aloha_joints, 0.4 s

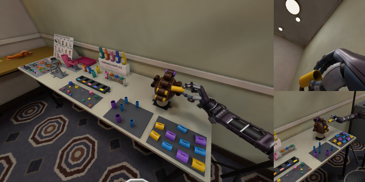R joints 35 70 -55 90 36 57 61, 500 -242 1012, 44 89 -11, 33 -4 94, 20, tips 13 22 104, 20 55 105, 5 55 105, -9 35 47, -18 35 43. Torso joints 609. Base. Head 0 42. Camera 134 -4 1338, 74 0 -67, -1 -100 0
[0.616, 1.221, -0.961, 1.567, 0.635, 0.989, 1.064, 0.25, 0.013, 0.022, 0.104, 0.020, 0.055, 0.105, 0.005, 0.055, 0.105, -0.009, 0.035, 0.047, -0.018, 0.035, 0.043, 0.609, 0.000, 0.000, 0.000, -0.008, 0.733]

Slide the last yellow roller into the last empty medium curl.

[0.591, 1.092, -0.932, 1.451, 0.706, 1.029, 0.998, 0.07, 0.014, 0.036, 0.100, 0.019, 0.049, 0.104, 0.005, 0.048, 0.103, -0.008, 0.035, 0.047, -0.018, 0.035, 0.043, 0.610, 0.000, 0.000, 0.000, -0.007, 0.733]
